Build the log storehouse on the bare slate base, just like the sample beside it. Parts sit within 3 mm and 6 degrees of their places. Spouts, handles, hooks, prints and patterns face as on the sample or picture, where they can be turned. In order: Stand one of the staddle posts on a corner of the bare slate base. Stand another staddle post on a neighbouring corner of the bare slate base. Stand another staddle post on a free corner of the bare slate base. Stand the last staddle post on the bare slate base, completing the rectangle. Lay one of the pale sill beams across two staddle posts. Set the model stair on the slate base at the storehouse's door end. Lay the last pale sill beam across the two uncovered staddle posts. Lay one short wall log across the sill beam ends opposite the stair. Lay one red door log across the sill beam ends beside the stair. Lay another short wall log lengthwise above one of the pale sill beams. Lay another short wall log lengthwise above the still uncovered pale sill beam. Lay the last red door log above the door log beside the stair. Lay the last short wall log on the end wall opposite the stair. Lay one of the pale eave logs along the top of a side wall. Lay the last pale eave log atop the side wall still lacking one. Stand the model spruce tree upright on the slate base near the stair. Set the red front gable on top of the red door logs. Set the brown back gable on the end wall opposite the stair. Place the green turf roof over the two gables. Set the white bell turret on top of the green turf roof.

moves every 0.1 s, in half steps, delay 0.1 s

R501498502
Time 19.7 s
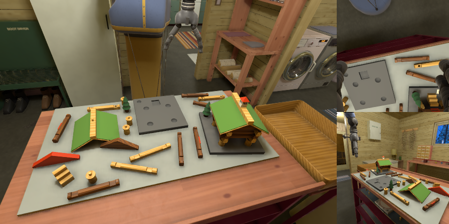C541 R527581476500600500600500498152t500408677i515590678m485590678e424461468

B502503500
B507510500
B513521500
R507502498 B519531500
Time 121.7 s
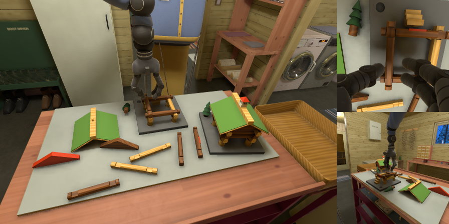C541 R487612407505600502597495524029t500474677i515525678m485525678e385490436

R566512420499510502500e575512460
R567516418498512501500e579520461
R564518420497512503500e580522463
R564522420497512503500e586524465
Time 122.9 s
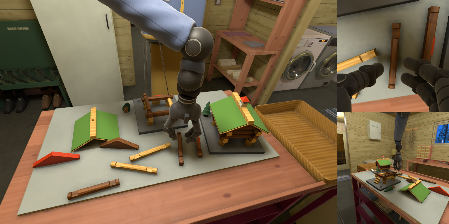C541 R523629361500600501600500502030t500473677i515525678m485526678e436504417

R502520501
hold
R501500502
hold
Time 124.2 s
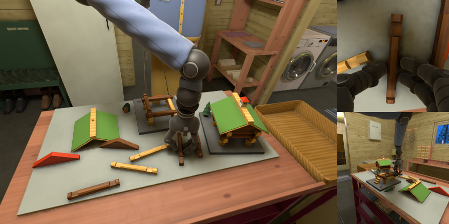C541 R523643360500600500600500502020t500479677i515521678m485520678e440513416

Rt500501500i500495500m500498500
Rt500503499i500499500m500498499
R501500502t500507497i500497498m500495498
Rt500511495i500494497m500492497
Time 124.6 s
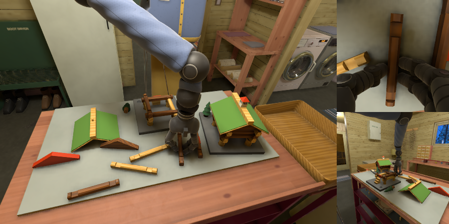C541 R523644360500600500600500502015t500480678i515518679m485518679e440513416

Rt500511495i500493497m500492497
hold
R501494502t500510497
R501476502
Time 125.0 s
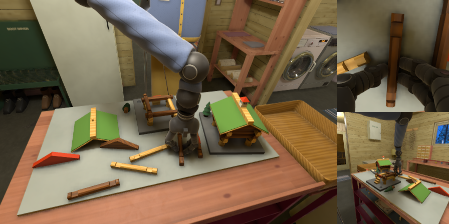C541 R523644360500600500600500502013t500482676i515518678m485518678e440514416

R502454501
R502430501
R501416504
R499412518e486448505
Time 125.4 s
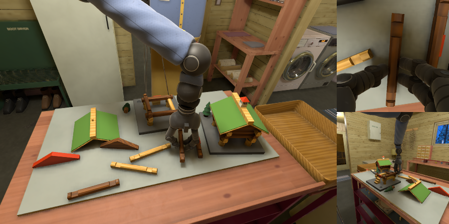C541 R523638360501600499600499502013t500482677i515518678m485518678e438509417

R499418537e480446507
R492430564502494501500
R487444588502488499500e453446515
R485462604502484499500e454442517
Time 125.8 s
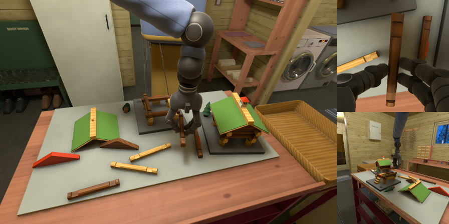C541 R522619367501600499600499503013t500482677i515518678m485518678e431497418

R485472612502484499500e454456517
R484486616502484499500e448482515
R485494614502484499500e451492514
R485502606502484499500e462500511
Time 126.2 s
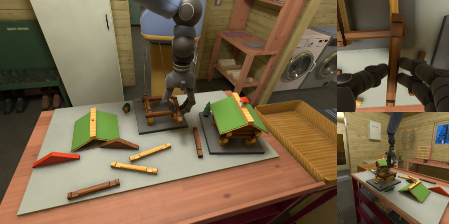C541 R518613387502600499599498513013t500482677i515518678m485518678e420487422

R488508600504486499500e467506508
R490512584504490499500e474512506
R493518566502492499500
R496522538
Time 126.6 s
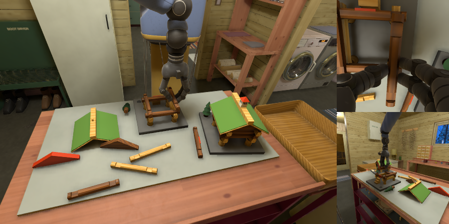C541 R514615410503600500597497524013t500482677i515518678m485518678e413487424

R499522518
R503512505
hold
hold
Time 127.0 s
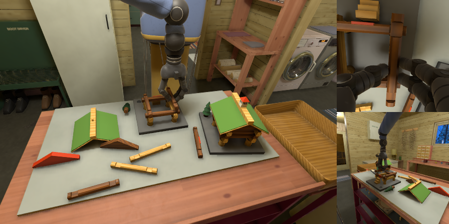C541 R514619415504600501596496526013t500482677i515518678m485518678e412490424

R501498502
R501500502
R501506502
R502512501499498502500
R501516502
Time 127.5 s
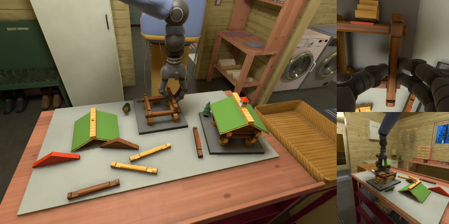C541 R514620415504600501596496526013t500482677i515518678m485518678e412491424

R501516502
R501516502
R501514502
R501510502
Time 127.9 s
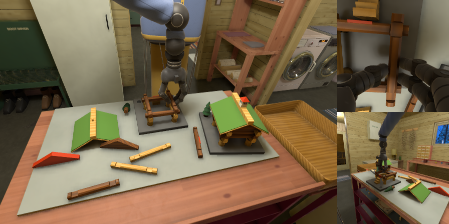C541 R514624415503600501596497527013t500482677i515518678m485518678e413493423

R501506502
hold
hold
hold
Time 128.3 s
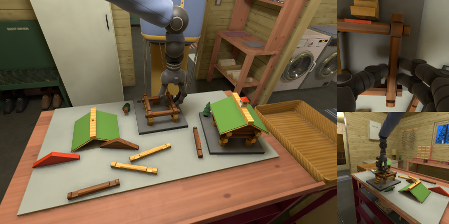C541 R513626415503600501596497527013t500482677i515518678m485518678e413495423

Rt500507497i500495498m500493498
Rt500502499i500498499m500498499
Rt500499500i500501500m500501500
Rt500498500i500502500m500502500
Rt500497500i500503500m500503500
Rt500496500i500504500m500504500
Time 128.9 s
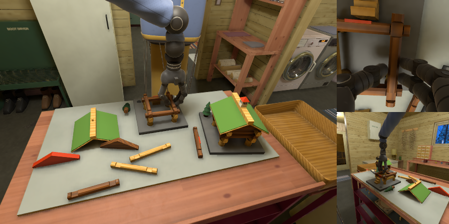C541 R513626415503600501596497527017t500480677i515520678m485520679e413495423

Rt500495500m500504500
hold
hold
hold
hold
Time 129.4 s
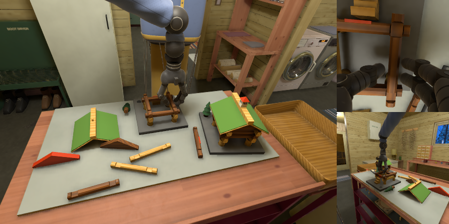C541 R513626415503600501596497527026t500475677i515524678m485523679e413495423

R502488501
R501478502e497484503
R503464503e495474505
R503456503e492474506
R502454501e494476507
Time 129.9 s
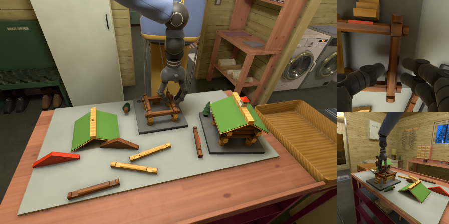C541 R513623415503600501596497527027t500475677i515524678m485524679e413491423

R502462501e492478506
R502470501
R503482503
hold
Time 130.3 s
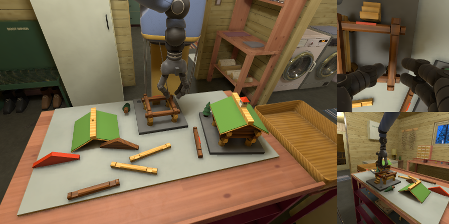C541 R513614415503600501596497527027t500475677i515524678m485524679e412486425

hold
hold
Rt500495501i500505501m500505501
Rt500472504i500529504m500528503
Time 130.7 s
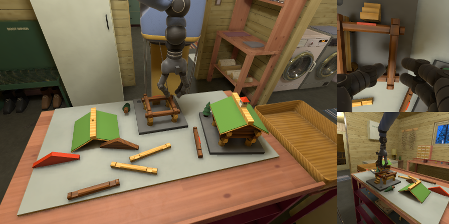C541 R514613415503600501596497527027t500474677i515524678m485524679e412485425

Rt500441499i500563498m500550501
Rt500428487i500576486m500571489
Rt500439478i500561480m500567479
Rt500463481i500537482m500545480
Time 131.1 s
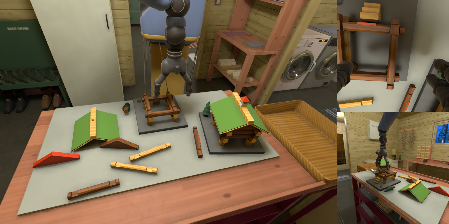C541 R514613415503600501596497527136t500419677i515581678m485573680e412485425

Rt500482488m500522487
Ri500507495
hold
hold
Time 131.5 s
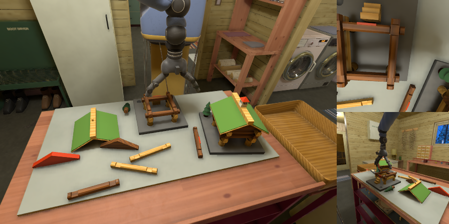C541 R514613415503600501596497527152t500382658i515617661m485618661e412485425

R505486497t500513510i500491505m500491505
R511476488t500513511i500487508m500487508
R522480471500490500500t500512510i500488509m500488508
R533490455499480502500t500510507i500489508m500490507
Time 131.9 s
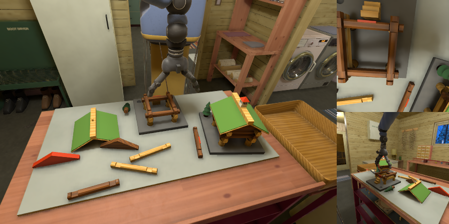C541 R515610413503600501596497528152t500392666i515609666m485609666e413484425

R536498449499470502500t500505504i500495504m500495504
R535502453498464501500t500505503i500494504m500495504e542492490
R532504459498462499500t500499499i500499500m500498501e541492492
R529504460498462499500t500503501i500496502m500497501
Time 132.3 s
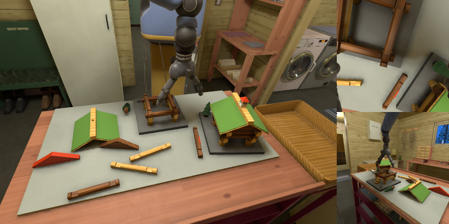C541 R522611402502600501587498549152t500399671i515601672m485602672e421483423

R529506462498462499500t500501501i500498501m500497502
R529510460498462501500t500502501i500497501
R531512461498462501500t500505502i500495502m500495502
R531512461498462499500t500508504i500493504m500492504
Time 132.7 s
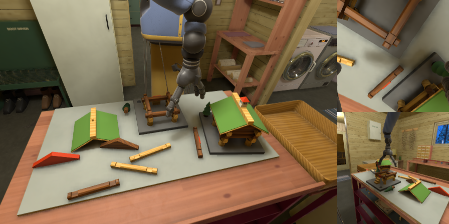C541 R528613394501600501570498572152t500401672i515597674m485599673e430482421

R529512460498462499500i500494503m500493503e547500494
R529514460498462499500t500505502
R530516463498460501500t500493497i500506497m500505497
R529520462498462501500i500507497m500507497
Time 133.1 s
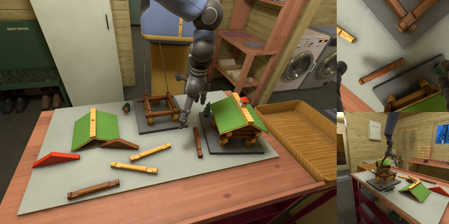C541 R533615386501600501550498587152t500408676i515591677m485591677e440481420

R528522464498462499500m500506498
R526524465498462499500t500498499
R523528467498462499500
R522534471498462499500e550514497
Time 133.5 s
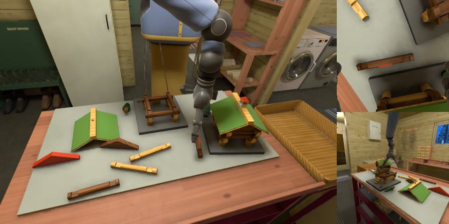C541 R539621377500600501523499597152t500400672i515598674m485598674e451483419

R521542476498468499500e547522496
R515546483498476501500
R508542492498486499500
R502528499498494499500
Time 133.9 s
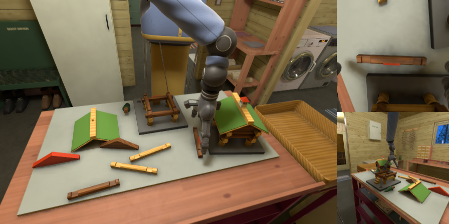C541 R543631372500600501497499600152t500400672i515598674m485598674e460487418

R499514502
hold
hold
hold
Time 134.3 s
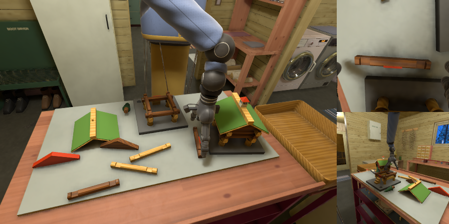C541 R543634371500600500496500600152t500400672i515598674m485598674e461490418

hold
R503510503
R503522503
R501532502
R501534502
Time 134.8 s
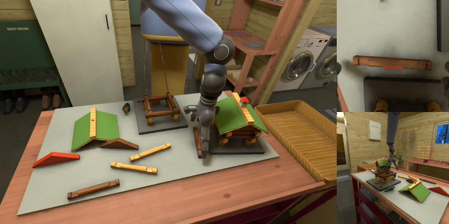C541 R543636371500600500496500600152t500400672i515598674m485598674e461492418

R501528502
R501520502
R501514502
R503508503
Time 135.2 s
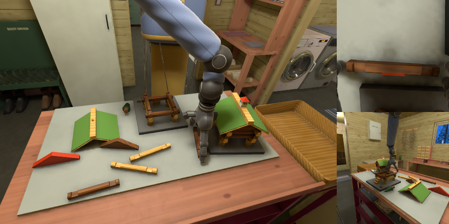C541 R543643371500600500496500600152t500400672i515598674m485598674e462497417

hold
hold
Rt500507504i500497502m500494503
Ri500496503m500493504
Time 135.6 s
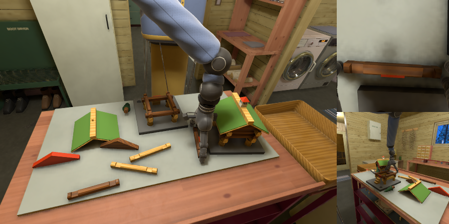C541 R543644371500600500496500600152t500401672i515598674m485598674e462498417

Rt500506503i500495502
R501498502i500494503m500494502
Ri500495502m500493501
Rt500496498m500499500
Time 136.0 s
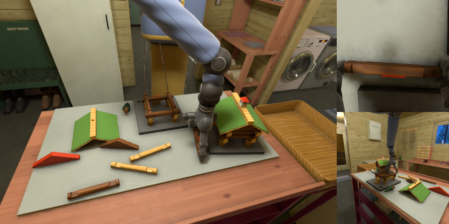C541 R543644371500600500496500600152t500407676i515592677m485590678e462498417

Rt500501501i500501500m500499501
Rt500507503i500499501m500497502
Rt500511504i500494502m500492503
Rm500491503
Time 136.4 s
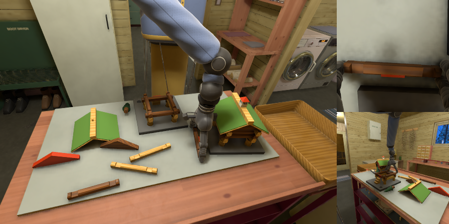C541 R543644371500600500496500600152t500408676i515592677m485589679e462498417

Rt500510504i500490504m500490502
Ri500489504m500492502
Rt500510504i500488505m500495501
Ri500487505m500498500
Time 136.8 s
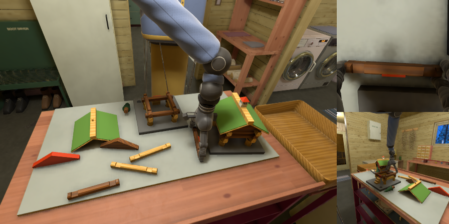C541 R543644371500600500496500600152t500409677i515592677m485582680e462497417

hold
R501496502
R501478502
R502456501
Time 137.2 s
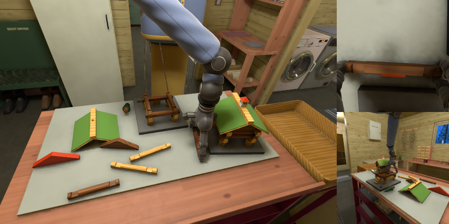C541 R543644371500600500496500600152t500409677i515591678m485582680e462497417

R502432501e498458506
R499418504e494446509
R492412514e481442509
R483420525500496500500e468446510
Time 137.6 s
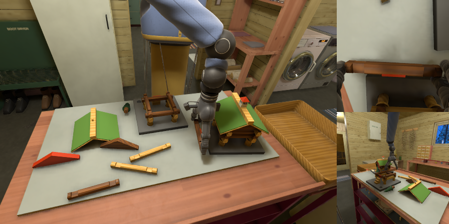C541 R542629372500600500496500600152t500409677i515592678m485582680e460488418

R474438537500486500500e464450511
R468454543502474501500
R466468543502466501500
R471476540502462501500i500486505m500499500
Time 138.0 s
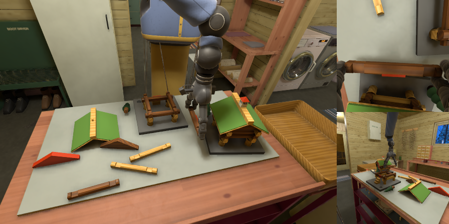C541 R536617379500600499483501599152t500409677i515592678m485582680e452476421

R473482539502462501500
R473484539502462501500
R471486538502462501500
R471486538500462500500e478468513
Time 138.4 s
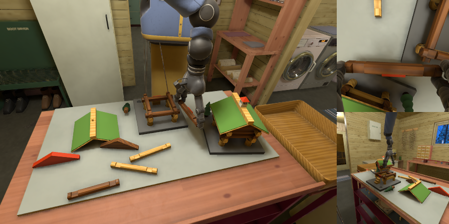C541 R531614386500600500459500591152t500409677i515591678m485582679e445468423

R473488539500462500500
R473490540502462501500
R471492540502462501500e458504503
R471492540502462501500e452512502
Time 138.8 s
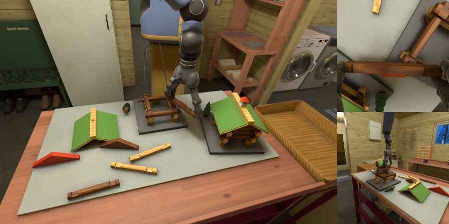C541 R524612394500600500435500576152t500409677i515591678m485582679e441461426

R469494539502462501500
R473492539502462501500
R473492540500462500500
R473494540500462500500
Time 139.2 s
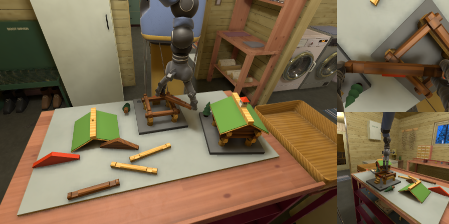C541 R516611403500600501414500551152t500409677i515591678m485582679e432460428

R471498540502462501500e460510504
R471498540502462501500e452518502
R470498537502464501500e462508504
R473498540500462500500t500509503i500485505
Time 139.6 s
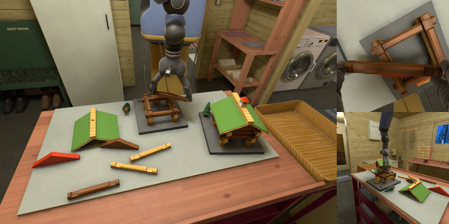C541 R510611411500600501403500525152t500409677i515591678m485582679e425460430

R475498541500462500500
R473500540502462501500
R471502540502462501500e471500509
R468504541500464500500e453524504
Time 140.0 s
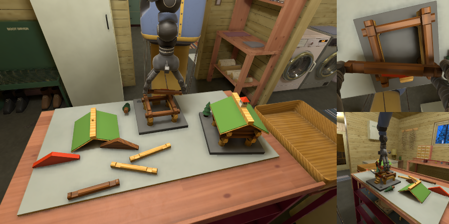C541 R503611419500600501400500497152t500409677i515591678m485582679e419458432

R466506543499470502500e452532502
R468512543502478501500e464520503
R482518530502486501500e484516500
R494520515e495518495
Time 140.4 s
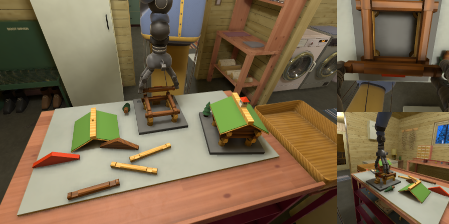C541 R496614427500600502403500477152t500409677i515591678m485582679e411461433

R501514504
hold
hold
hold
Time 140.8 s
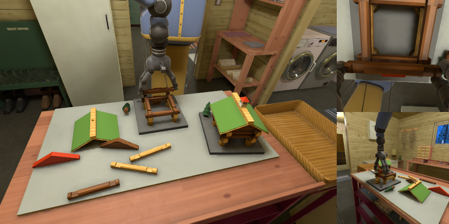C541 R496617428499600502403500475152t500409677i515591678m485582679e411463432

hold
R502504501498500499500
R502510501496500499500
R499516502e487526495
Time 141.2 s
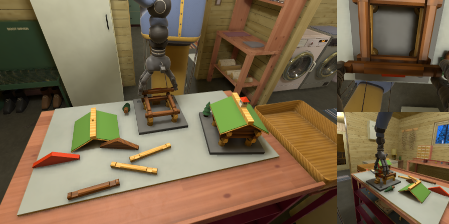C541 R495617428500600501403500475152t500409677i515591678m485582679e411463432

R501516502e486538492
R501514502e479542492
R501512502e483538494
R501510502e489526495
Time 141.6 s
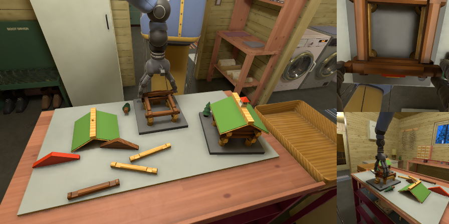C541 R495621428500600500403500475152t500409677i515591678m485582679e408470430

R504506501i500484505m500501500e495516497
hold
Ri500486505
R501498502
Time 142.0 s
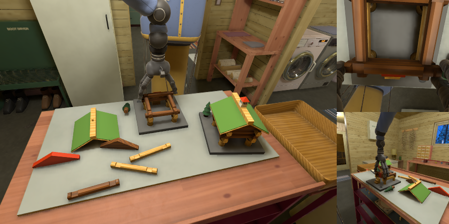C541 R495623428500600500403500475152t500409677i515591678m485582680e408473429

hold
Rt500506502i500488504
Rt500502501i500496502
Rt500499500i500501500
Rt500498499i500502499m500502500
Rt500497498i500502498m500504500
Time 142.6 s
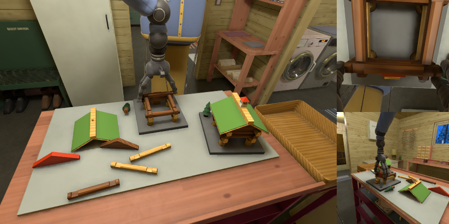C541 R495623428500600500403500475152t500408676i515593677m485582680e407473430

Rt500496498i500503498m500505500
Rt500496498i500505497m500511496
Ri500502499
Rm500507496
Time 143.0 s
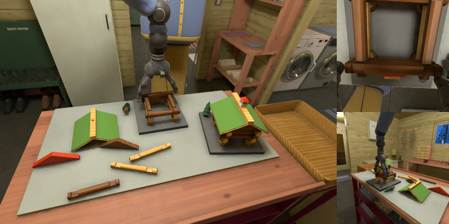C541 R495623428500600500403500475152t500404674i515596675m485589679e408473430

hold
Rm500502499
hold
hold
hold
